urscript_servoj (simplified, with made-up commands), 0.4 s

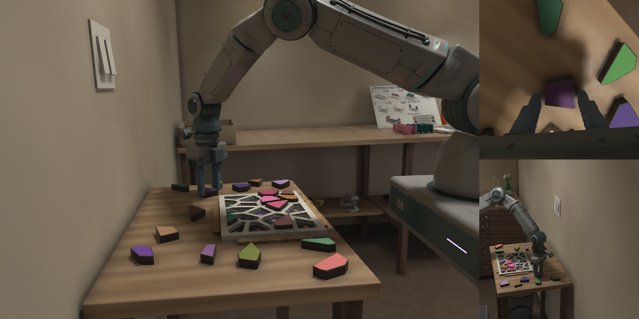R joints 9 56 -34 82 36 54 -14, 585 -293 22, 0 1 -100, -63 -78 0, 49. Torso joints 495. Base. Camera 494 641 288, 1 -98 -20, -100 0 -3
servoj([0.1506, 0.9834, -0.5978, 1.4229, 0.6288, 0.9362, -0.2439])
rq_move(141)
set_torso([0.495])
set_base([0.000, 0.000, 0.0000])

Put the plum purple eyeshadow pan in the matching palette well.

servoj([0.1489, 0.9770, -0.6005, 1.4234, 0.6253, 0.9419, -0.2419])
rq_move(183)
set_base([0.000, 0.000, 0.0005])
